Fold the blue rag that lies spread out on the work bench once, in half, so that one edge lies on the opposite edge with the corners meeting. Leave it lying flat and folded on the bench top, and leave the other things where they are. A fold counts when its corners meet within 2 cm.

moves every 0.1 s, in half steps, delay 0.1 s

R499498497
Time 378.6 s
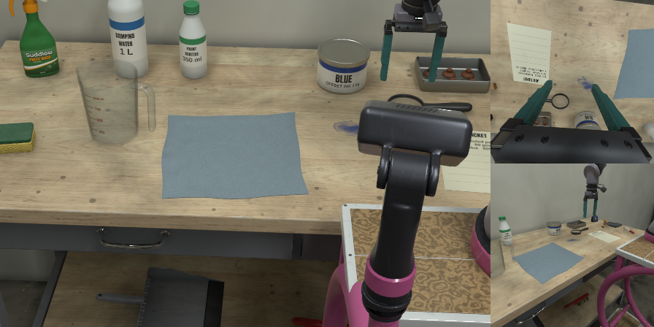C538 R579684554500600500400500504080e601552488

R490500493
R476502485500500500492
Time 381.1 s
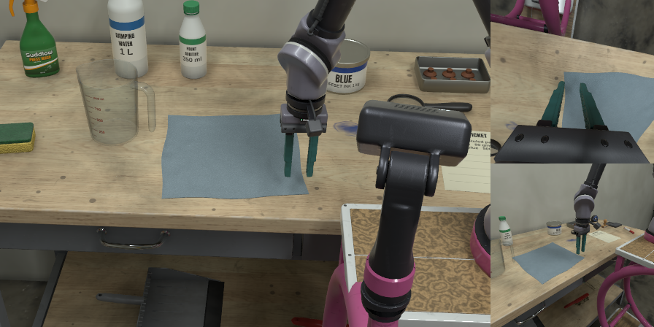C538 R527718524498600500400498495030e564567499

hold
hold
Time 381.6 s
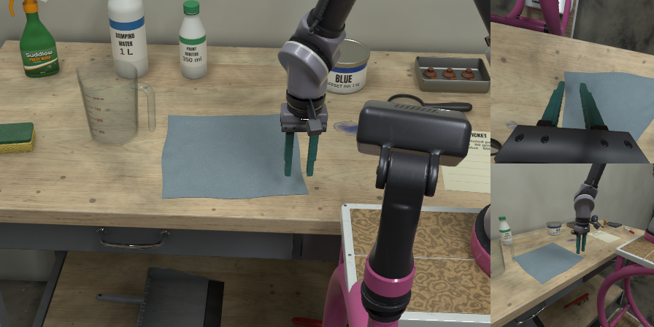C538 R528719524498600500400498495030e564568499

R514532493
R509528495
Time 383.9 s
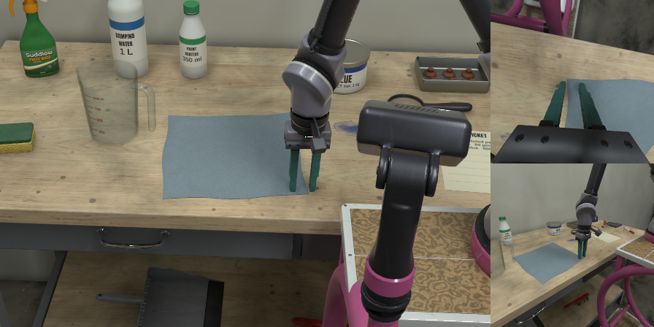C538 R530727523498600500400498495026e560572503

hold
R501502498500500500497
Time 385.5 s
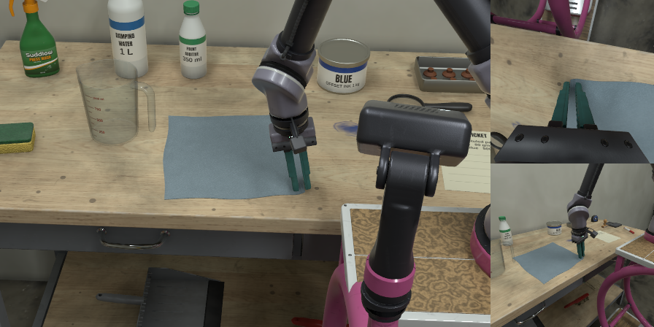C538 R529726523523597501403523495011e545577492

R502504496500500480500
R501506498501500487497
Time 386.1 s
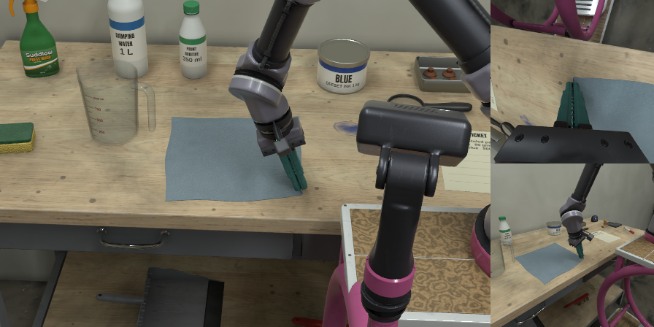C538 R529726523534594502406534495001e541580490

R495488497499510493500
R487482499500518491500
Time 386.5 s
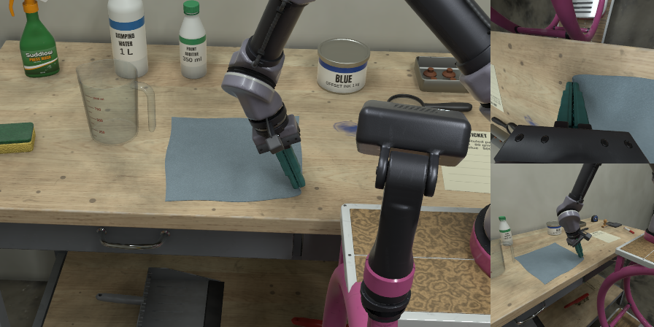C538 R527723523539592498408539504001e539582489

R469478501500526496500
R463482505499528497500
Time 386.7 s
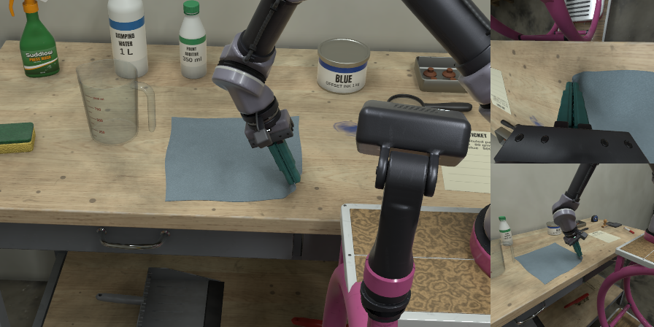C538 R523720523541591493410542515001e539583489

R461486508500526500500
R456490510500526500500
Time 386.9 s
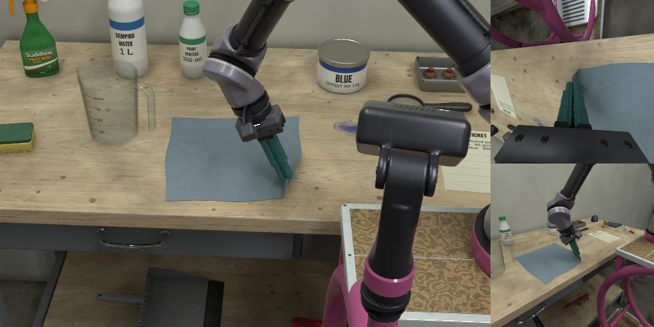C538 R520719524541591490412542521001e538584491

R451494510500526500500
R448498518501526503500
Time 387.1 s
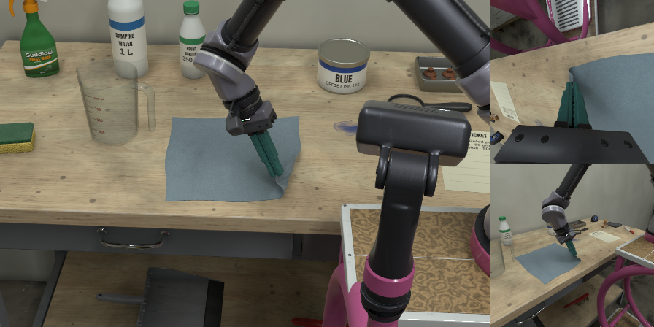C538 R513718525540591485415542532001e536587492

R445502523502526505500
R440504529505524509500
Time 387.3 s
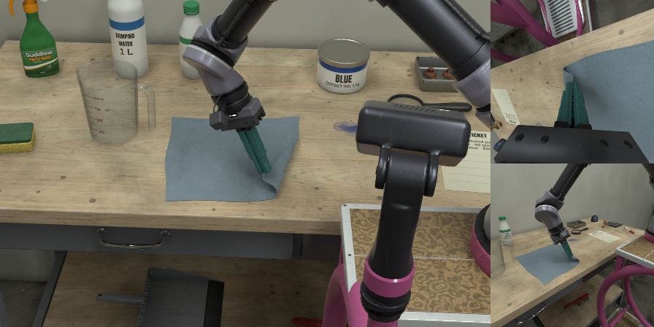C538 R507719528536591482418541540001e534590494

R437504530506522511500
R433502531508516512500
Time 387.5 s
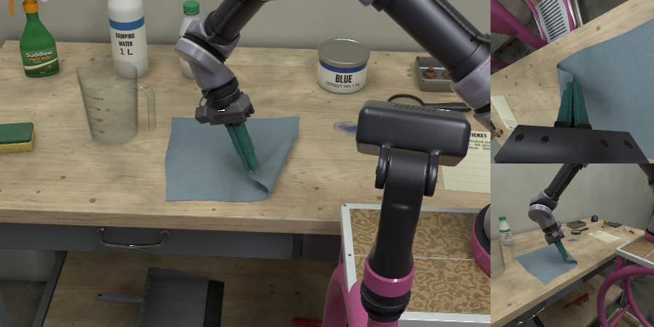C538 R502719530533593481420538546001e533593496

R430500527508508515500
R431496521508496515500
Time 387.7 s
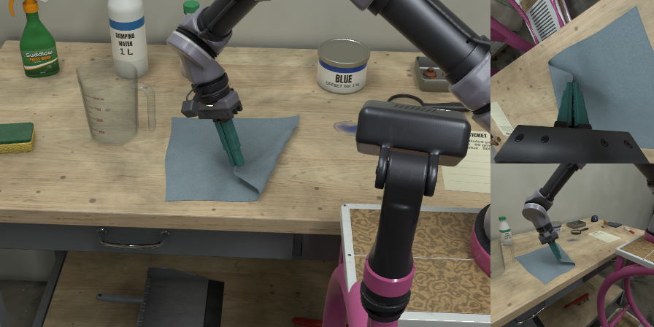C538 R493720534526595483420531551001e532595497

R433490515508486512500
R440486510507478510500
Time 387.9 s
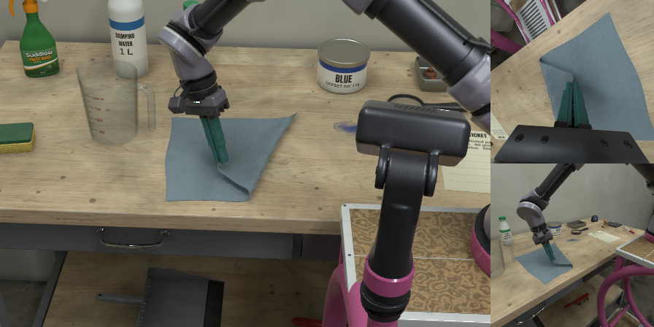C538 R485719537523596487416526548001e530597497

R448484507506476511500
R457486507504476511500
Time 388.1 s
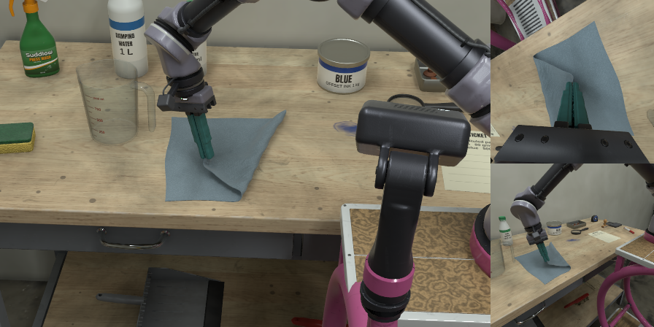C538 R481718537521597490413523543001e530598496

R463486503505476509500
R470488497503474508500
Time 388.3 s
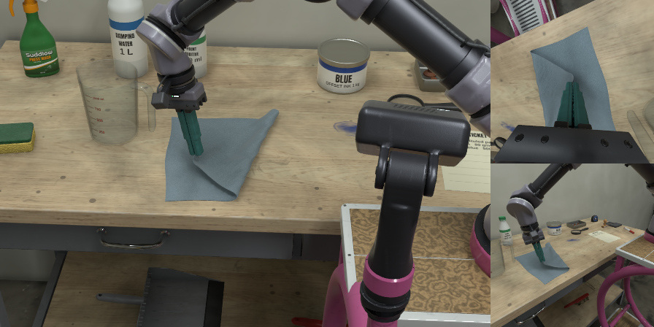C538 R475716538518598493408519533001e529598496

R475486488503474508500
R482488483501474507500
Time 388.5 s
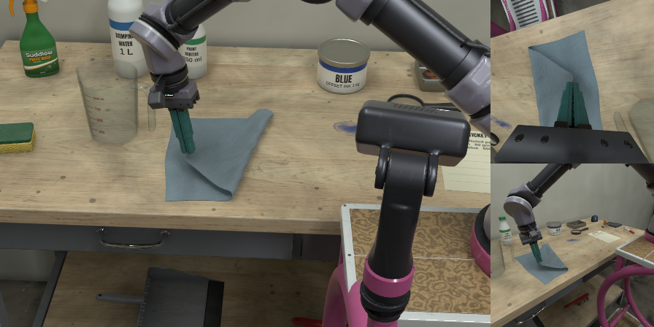C538 R473715538516599495405517526001e529597495

R485488471502474505500
R491490467502476505500
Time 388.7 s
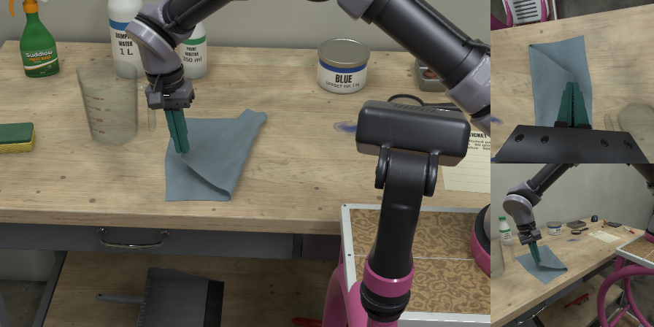C538 R471714535514599497402514517001e530596494

R494490460502474505500
R501492454500474504500
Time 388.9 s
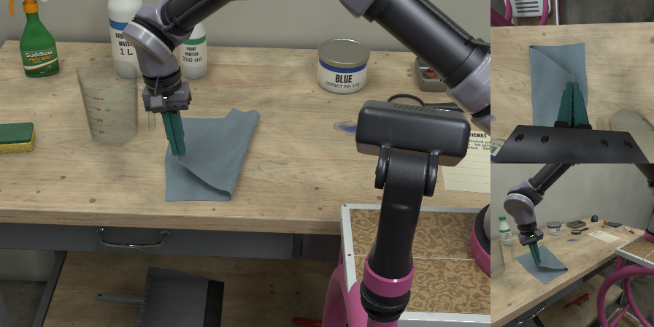C538 R470714532512599499401512508001e531593491

R504492449499476506500
R505494452500480504500
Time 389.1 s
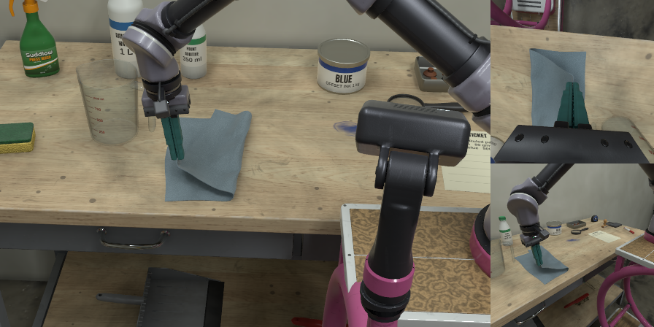C538 R470713525510600500401510496001e532590489

R505496460501484503500
R503498475499490502500
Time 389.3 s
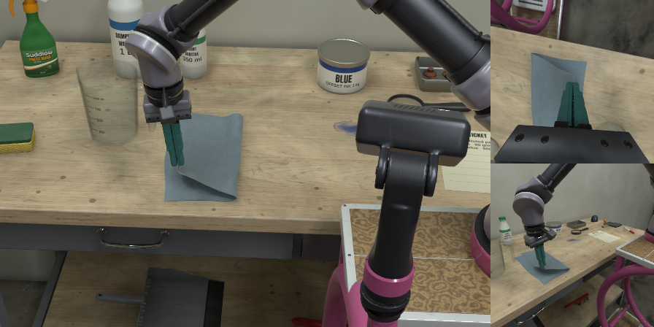C538 R470713522509600501401509491001e533588487

hold
hold
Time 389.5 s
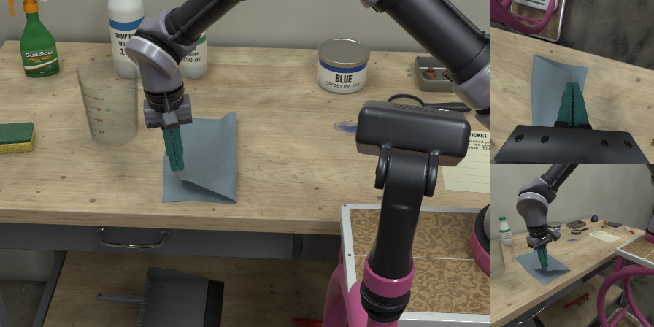C538 R471713520508600501401508488001e533587487

hold
hold
hold
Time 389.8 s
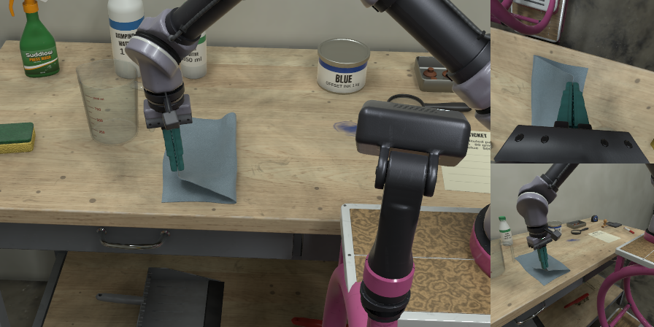C538 R470713520508600501401508488001e533587487

R497496501500504500500
R492494503500508500500
R490490502500510500500
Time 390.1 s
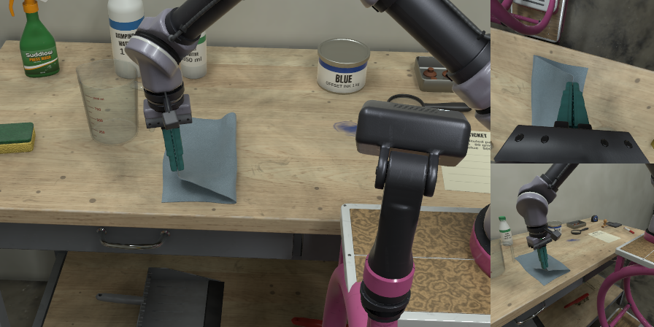C538 R470712521509600501401509491001e533588487

R489484499500512500500
R495482491
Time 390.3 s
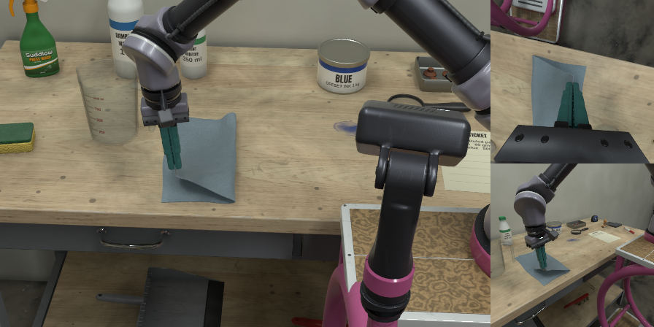C538 R468711521509600500400509496001e532588487

R500486485
R500500487
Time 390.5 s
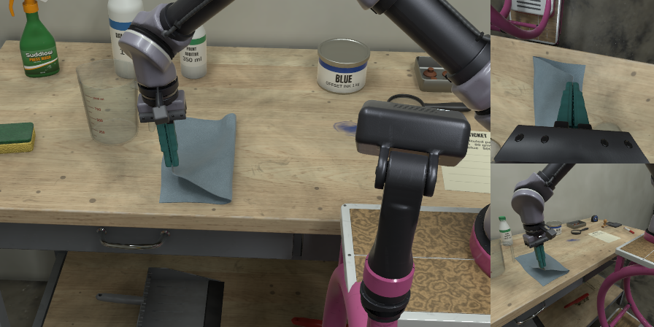C538 R468710519509600500400509497001e533587486

R494516489
R488530488
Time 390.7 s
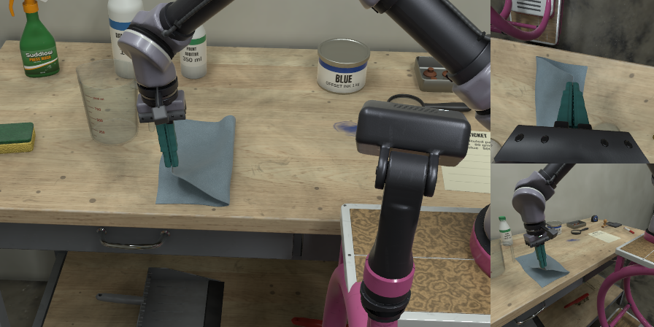C538 R468711518509600500400509497001e532588486

R484538486
R486544487
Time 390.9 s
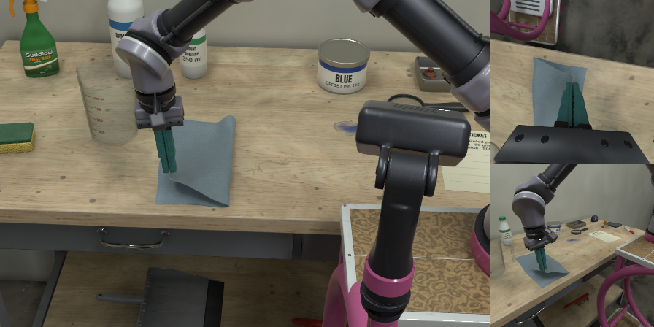C538 R466714517509600500400509497001e529591486

R489542486
R494536489
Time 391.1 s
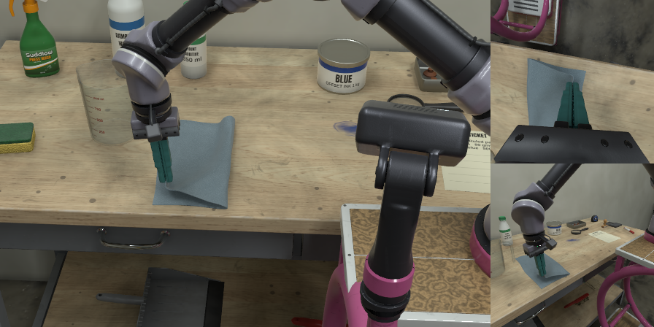C538 R464721516509600500400509496001e527595485

R497526492
R497514496
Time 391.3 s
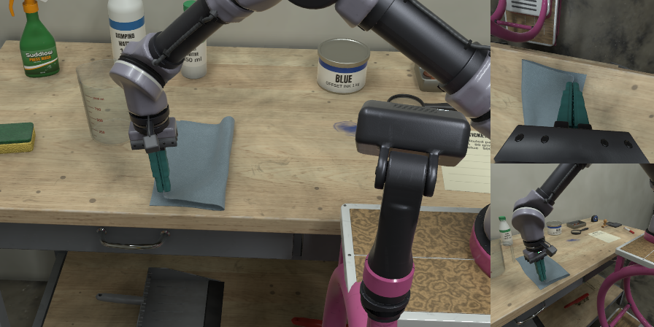C538 R464724515509600500400509496001e526597486

hold
hold
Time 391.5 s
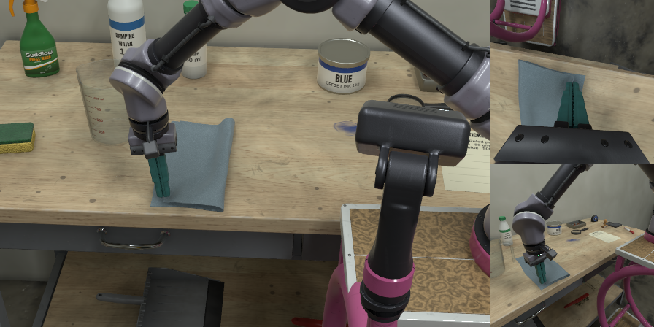C538 R464725515509600500400509496001e525597486

hold
hold
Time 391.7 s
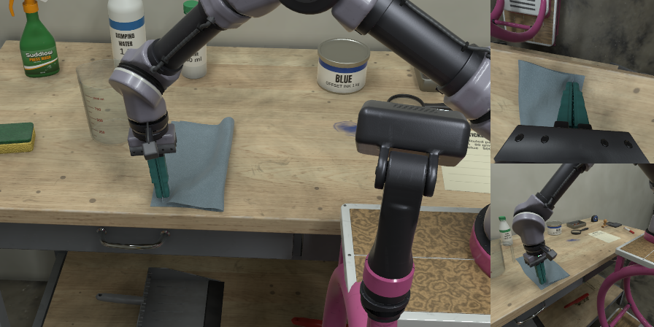C538 R464725515509600500400509496001e525597486

R505488498502506501500
R507476499502512501500
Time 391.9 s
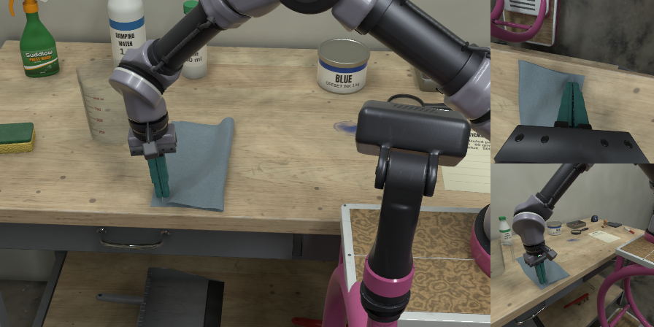C538 R464724515509600500400509498001e526596485

R511460501500510500500
R515448505500508500500
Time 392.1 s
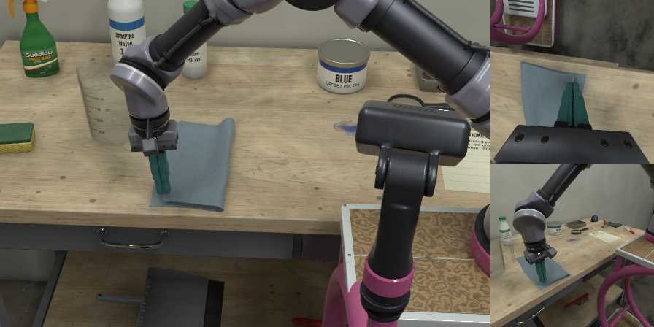C538 R465720515509600500400509502001e527594484

R517442506
R518444504
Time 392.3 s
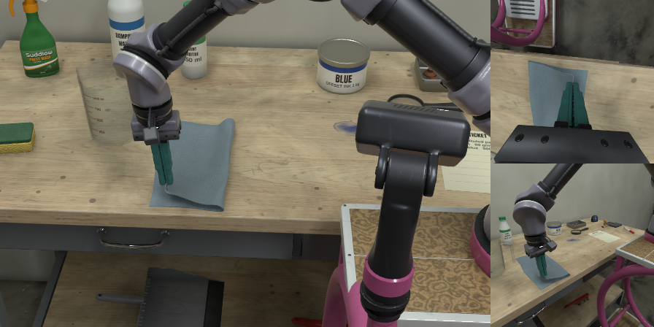C538 R467713516508600500400508504001e530590484

R517452501
R512464497
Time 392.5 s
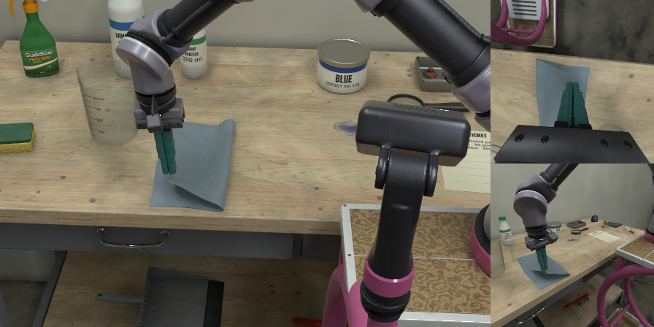C538 R468709516508600500400508504001e533586483

R506478496
hold
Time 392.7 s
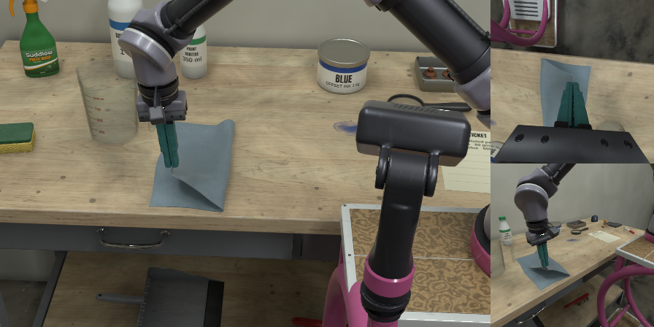C538 R469707516508600500400508504001e534585483

hold
hold
hold
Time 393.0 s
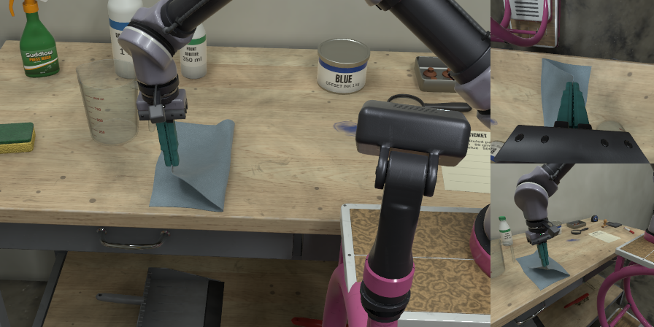C538 R469707516509600500400509504001e534585483

R492508494500502500500
R485522489
R481536489
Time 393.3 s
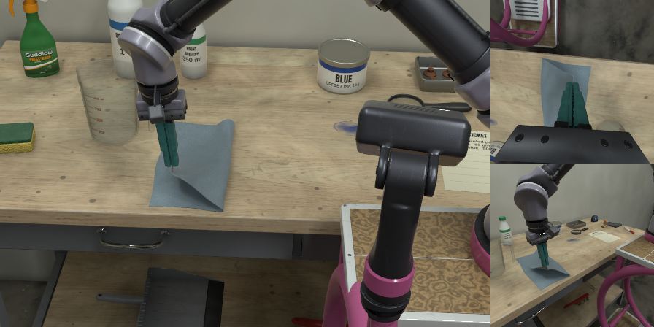C538 R467708515509600500401509505001e532587483

R482544492
R482548492
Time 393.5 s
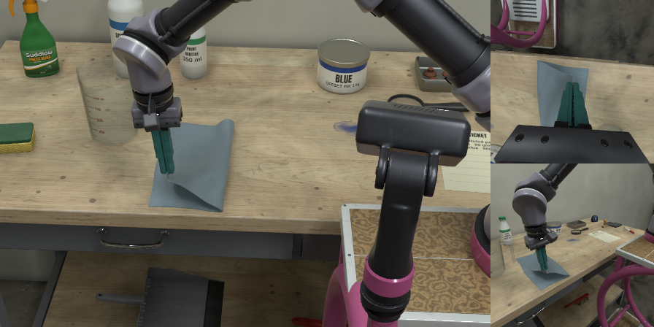C538 R465713514509600500401509505001e529590483

R485548491
R490542493
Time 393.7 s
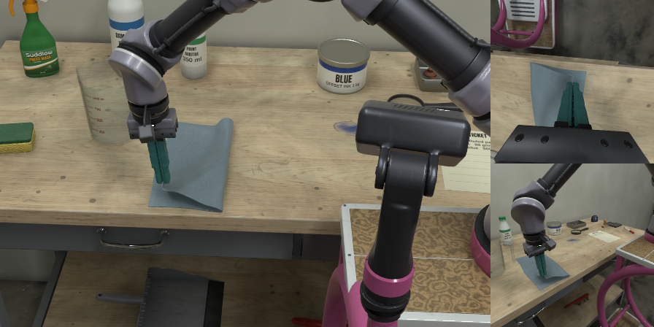C538 R463720513509600500401509505001e526594483

R494534495
R497520496
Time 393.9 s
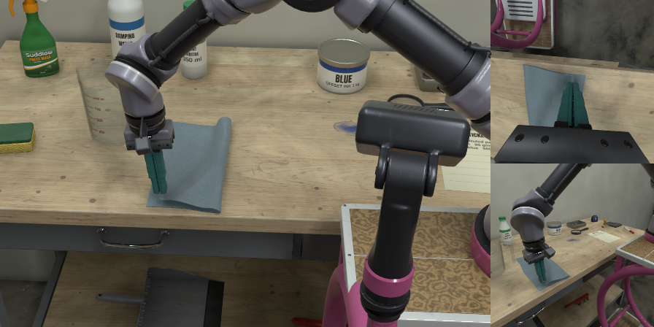C538 R462723513509600500401509505001e525597484

hold
hold
